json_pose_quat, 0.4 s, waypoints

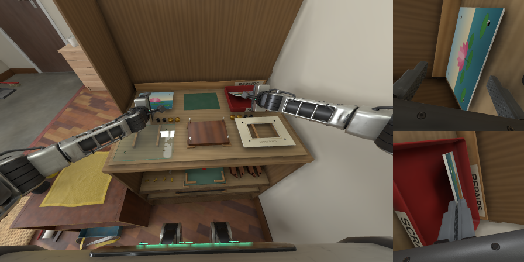R 673 -287 870, 88 3 -48, 48 2 88, 2. L 626 215 858, 92 4 -38, -38 -2 -93, 90. Base. Camera 116 -2 1273, 63 -1 -78, -2 -100 0
{"right": {"position": [0.673, -0.287, 0.870], "rotation": [0.354, 0.599, 0.618, 0.366], "gripper": 0.002}, "left": {"position": [0.626, 0.215, 0.858], "rotation": [0.402, -0.599, 0.575, -0.387], "gripper": 0.090}, "base": [0.000, 0.000, 0.000]}

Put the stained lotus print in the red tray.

{"right": {"position": [0.672, -0.287, 0.870], "rotation": [0.353, 0.600, 0.619, 0.365], "gripper": 0.030}}
